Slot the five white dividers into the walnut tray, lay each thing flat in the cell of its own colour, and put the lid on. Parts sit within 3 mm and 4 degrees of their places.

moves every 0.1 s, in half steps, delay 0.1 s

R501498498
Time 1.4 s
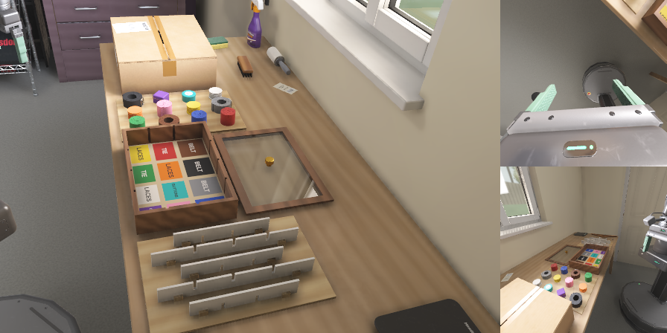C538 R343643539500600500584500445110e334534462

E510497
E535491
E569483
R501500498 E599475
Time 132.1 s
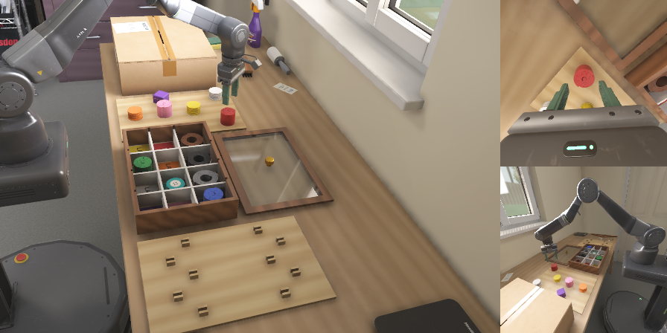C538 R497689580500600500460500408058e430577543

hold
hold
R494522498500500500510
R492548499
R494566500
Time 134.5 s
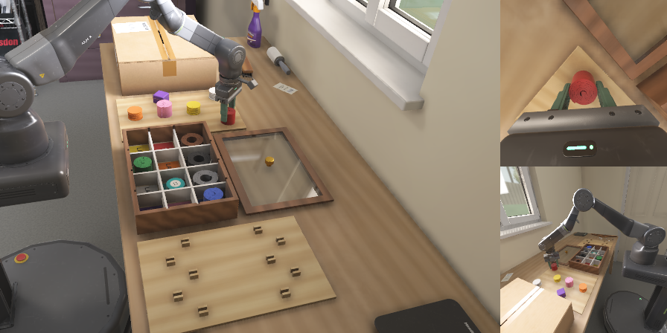C538 R496706580500600499460500408048e434586547

R485400482
R459412454
R437440427
R421470411
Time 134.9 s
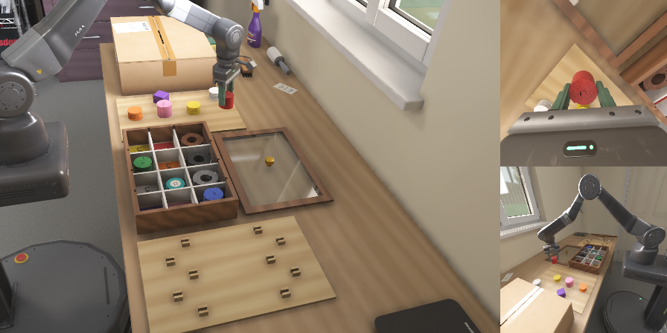C538 R492688575500600500460500408047e427571541

R414490406
R413498404
R415498403
R415500405
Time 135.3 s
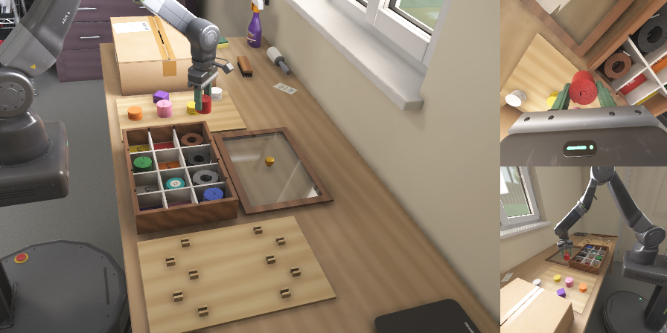C538 R473684556500600500460500408047e418556530

R416500407
R422504413
R435508426
R456516451
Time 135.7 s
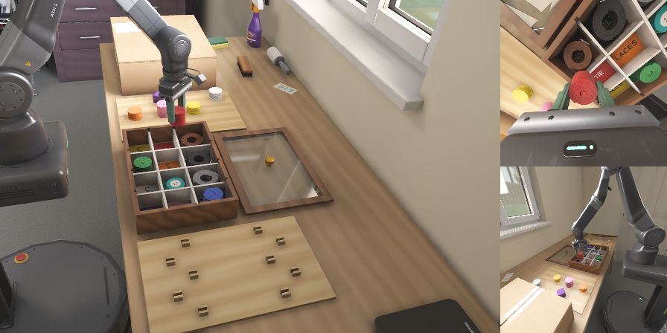C538 R456685537500600500460500408047e410547522

R473520474
R489512490
R497502497
R499500497
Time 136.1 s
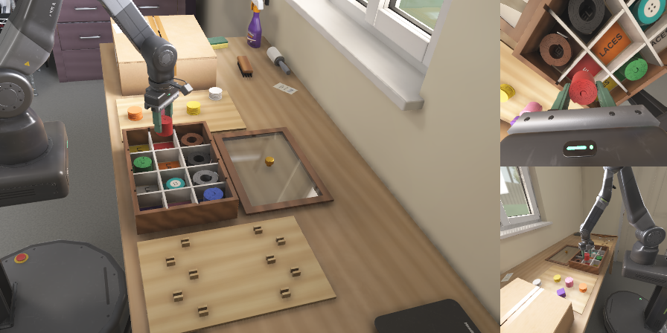C538 R449688530500600500460500408047e410546520

hold
hold
R498508499
R496520499
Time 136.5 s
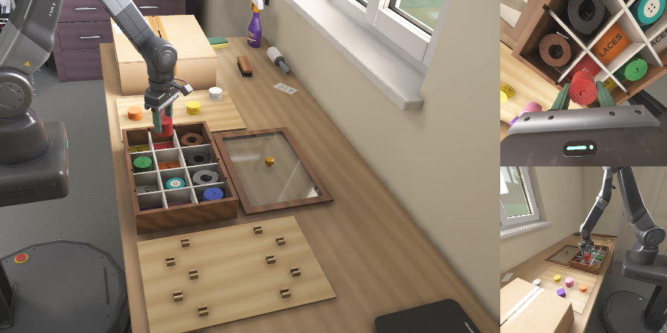C538 R449688530500600500460500408047e410546520

R496534499
R498540499
R498544499
R498544499
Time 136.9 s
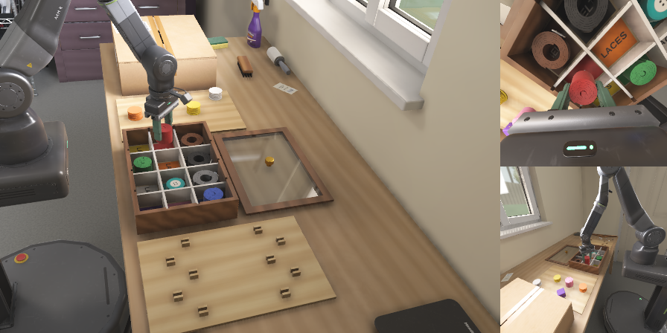C538 R449696530500600499460499408047e415551524

R498538499
R498532499
R498522499
R499514497
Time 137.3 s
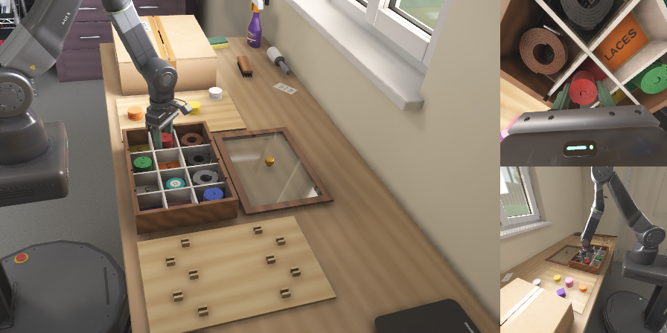C538 R448705530500600499460499408047e420557529

R499506497
hold
hold
R498498499502500501511
hold
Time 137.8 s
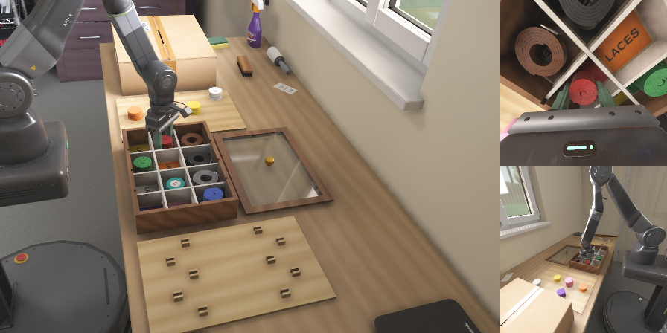C538 R448706530500600499460500408047e422559530

R500498500500500500500
hold
R499500497
hold
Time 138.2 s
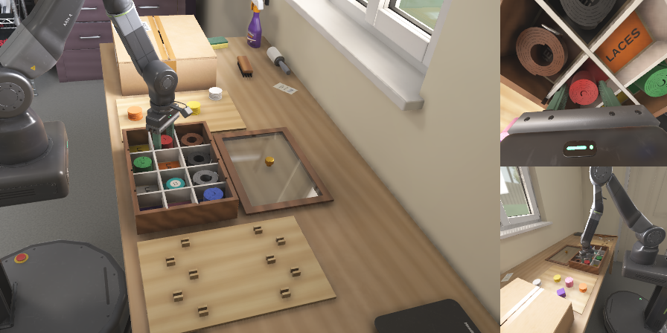C538 R449706530500600500460500408058e422559530

R498496499
R498478499
R498456499
R496430501
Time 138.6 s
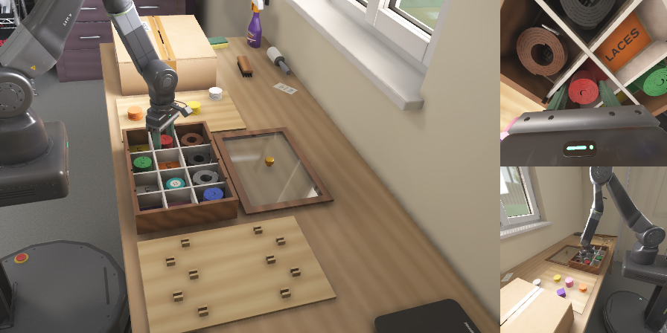C538 R449704530500600500460500408058e421557529

R490416509
R465432541500498500500
R438460574500494500500
R423484594500492500500
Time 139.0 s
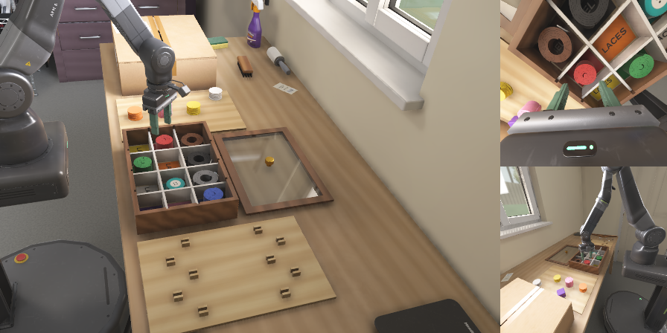C538 R445689533500600500461500408058e408547523

R419498599500494500500
R418506601500494500500
R419508599502492501500
R426506591502494501500
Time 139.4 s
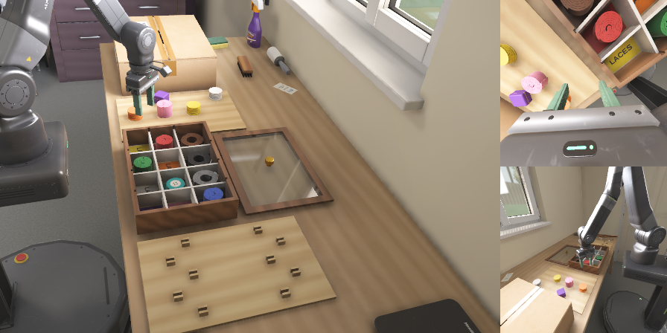C538 R429688555500600499465499406058e395546533

R435506577
R452504558502498501500
R470502536
R486500516
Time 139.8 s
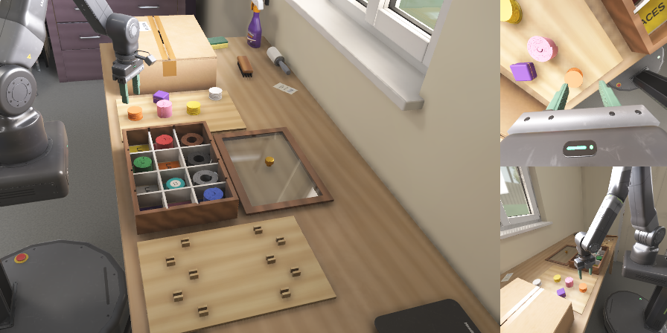C538 R415689572501600499468500405058e385548542

R494500504
hold
R501500498
hold
hold
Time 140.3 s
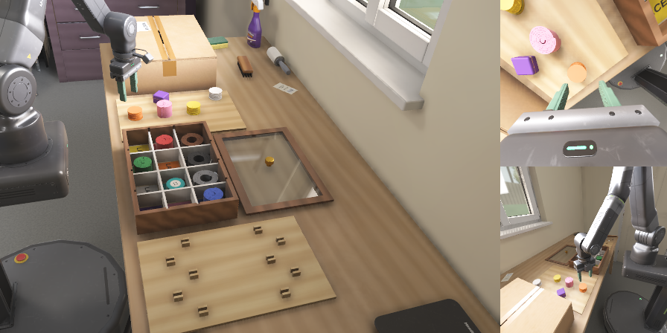C538 R413689574500600500468500405058e384548543

R501500498
R503500499
hold
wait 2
R506510508500500500510
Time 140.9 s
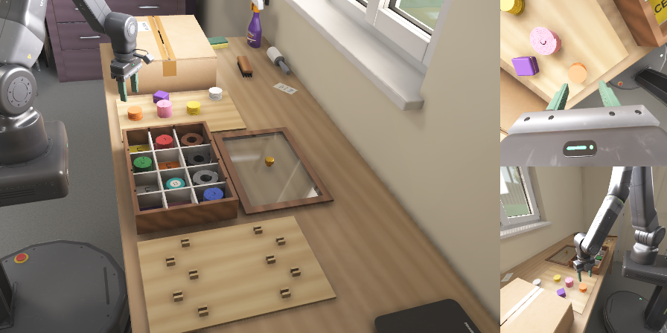C538 R414690574500600500468500405058e385549543

R512526519
R513548517
R508564507
R502566501
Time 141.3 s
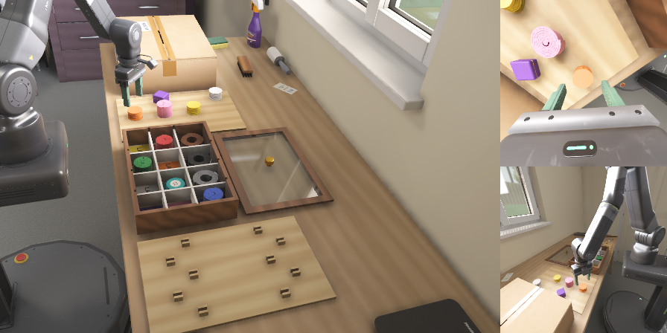C538 R416697578500600500468500405068e387553549

R501556498
R499540497
R499526497
R498512499
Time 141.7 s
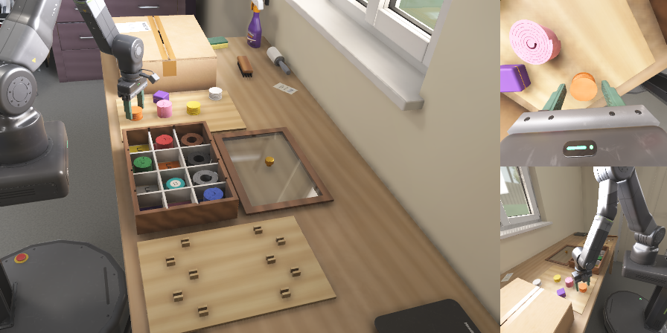C538 R416709578500600500468500405068e391562557

hold
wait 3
R499500497500500500476
hold
hold
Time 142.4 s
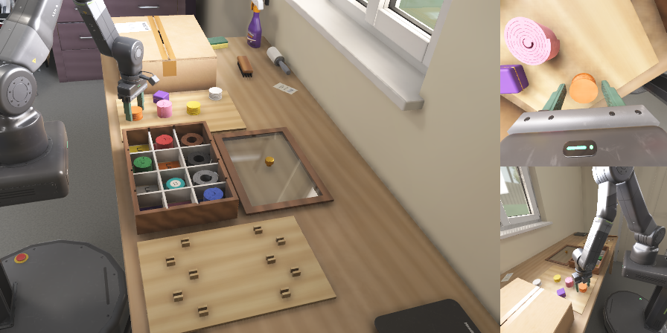C538 R416710578500600500468500405068e391564559

R501498498
hold
hold
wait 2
R499494497
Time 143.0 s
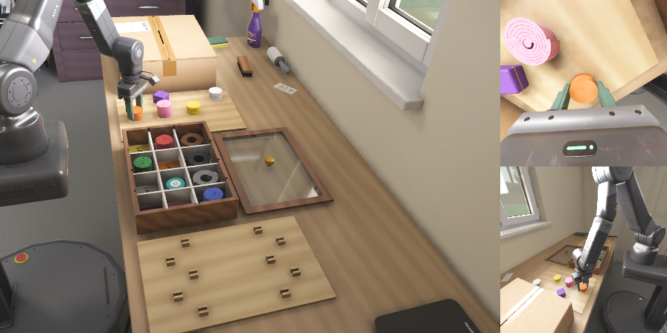C538 R416710578500600500468500405049e391564559

R499474497
R499450497
R503420491
R512402479
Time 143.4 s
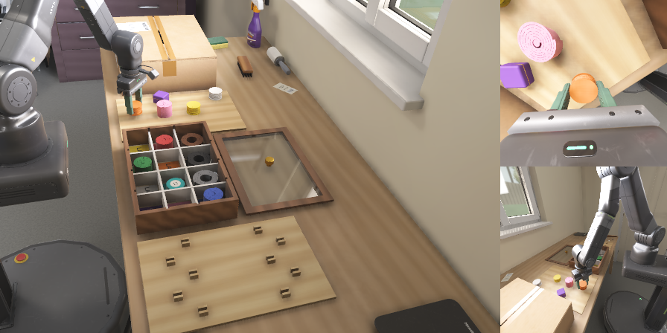C538 R416702578500600500469500405049e390560555

R529414447
R548442417
R559472398
R562492390
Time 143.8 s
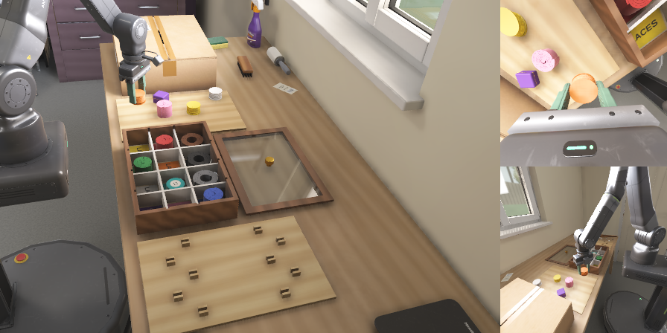C538 R424686565500600501469500405049e390547538

R562500388
R564500389
R565500387
R565500387
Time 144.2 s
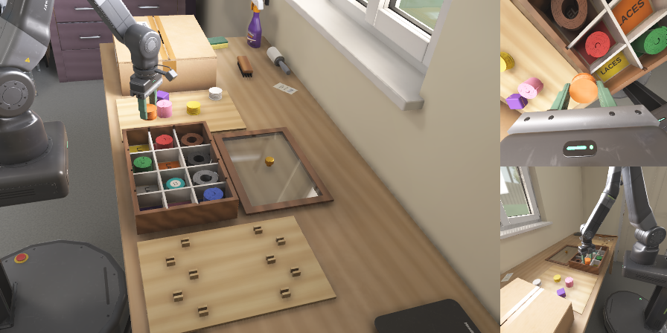C538 R437686541500600500468500405049e399544526

R564500389
R562502390
R556506401
R549510415
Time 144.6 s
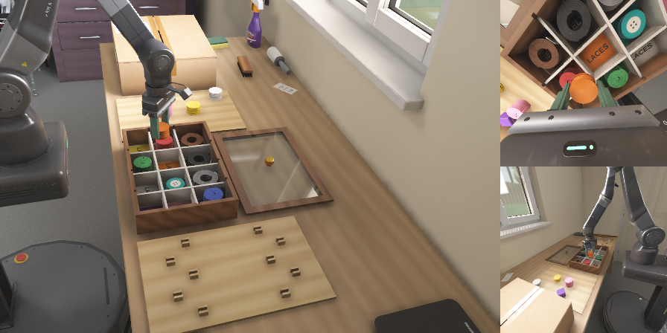C538 R450686517500600501468500405049e410544514

R535516442
R520520467
R507514487
hold
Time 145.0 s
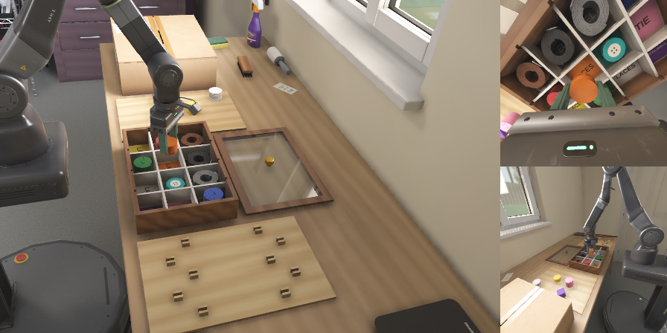C538 R456690506500600500468500405049e418546508

R498500499
hold
R500500500
R500508500
R498520499
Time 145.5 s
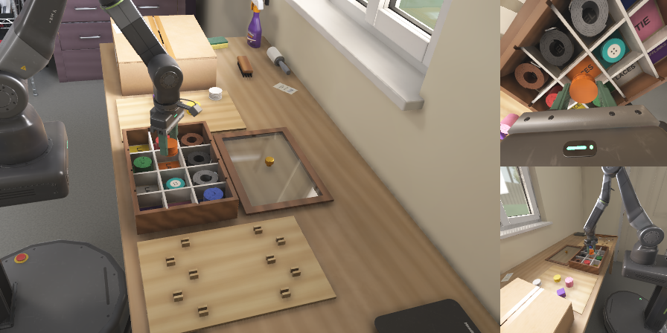C538 R456690506500600500468500405049e419547508

R498534499
R498542499
R498544499
R498542499
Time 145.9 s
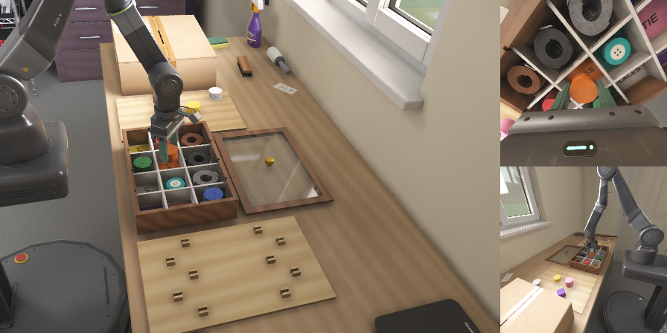C538 R456697506500600500468500405049e424552510

R498538499
R498532499
R498524499
R498514499
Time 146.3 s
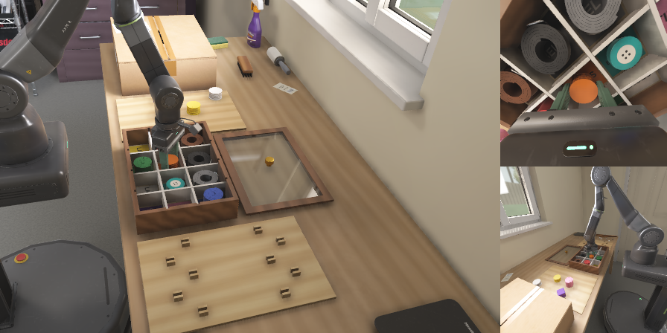C538 R456706506500600500468500405049e431558513

R498506499
hold
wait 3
R497498501
hold
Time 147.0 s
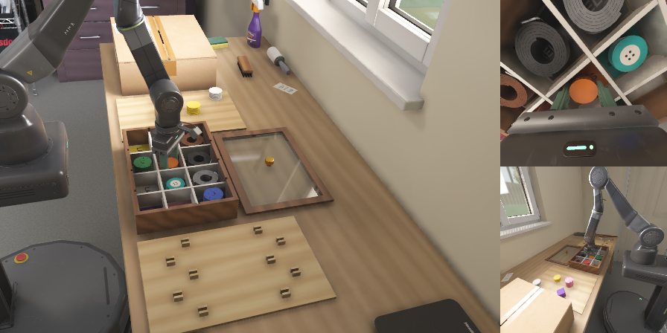C538 R456708506500600500468500405049e433560514

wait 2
R498500499500500500510
R498500499500500500509
hold
R498498499
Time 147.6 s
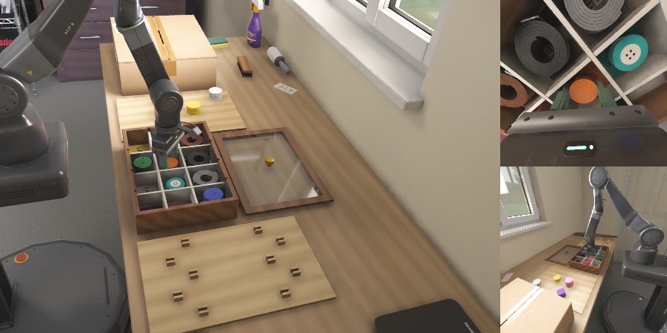C538 R456708506500600500468500405055e433560514

hold
hold
R498488499
R498468499
R498444499
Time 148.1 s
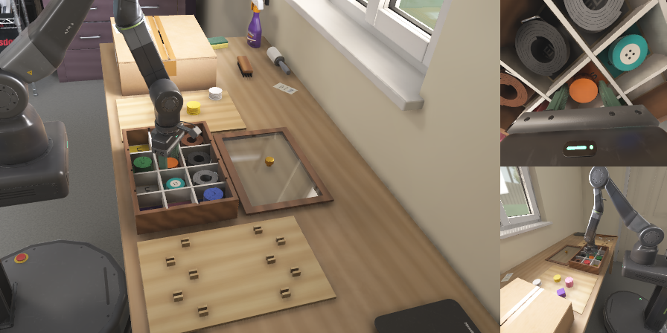C538 R456707506500600500468500405058e432559514

R499420502
R494418523500502500500
R485432562
R480458599500504500500
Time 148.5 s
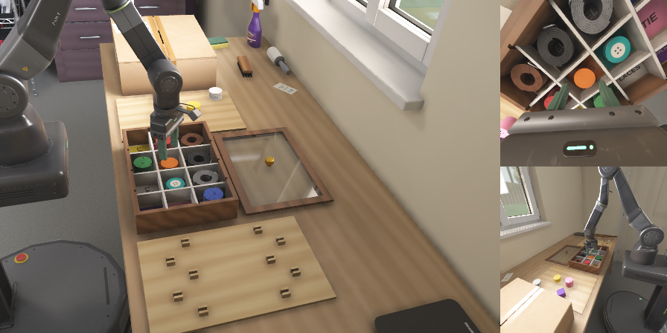C538 R456692508500600500468500405058e420548510

R476484617500506500500
R474500622500506500500
R473506626502506501500
R473506626502508501500
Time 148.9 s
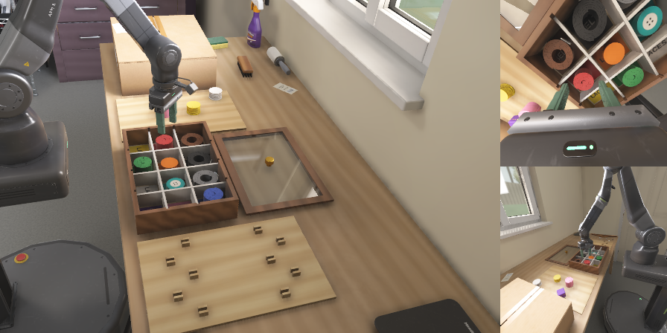C538 R451687532500600499465500406058e410546521

R474506624502508501500
R474504624502506501500
R474504624502506501500
R476506619500506500500
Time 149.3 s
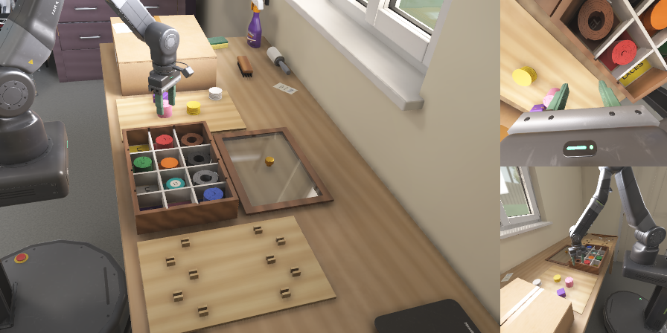C538 R446688559500600500460500408058e404551535

R478504605
R482502583502502501500
R487500555
R494500530
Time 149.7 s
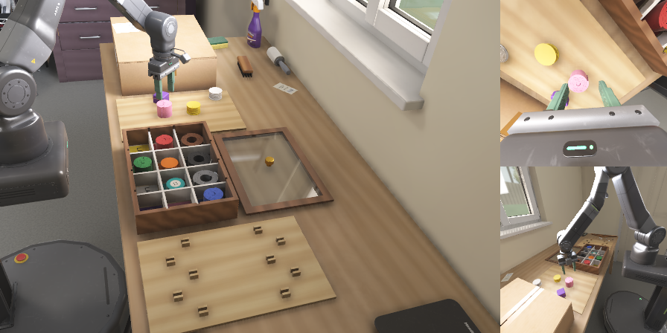C538 R442689582500600499457499410058e400556546

R499500510
hold
R499498497
hold
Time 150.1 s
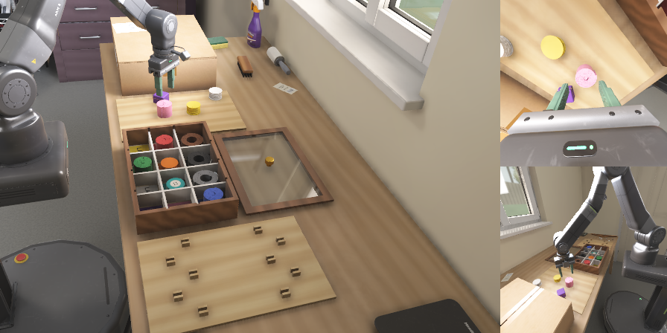C538 R441690586500600500457500410058e400558548

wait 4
R496518494500500500510
R494538492
R496552494
R496554494
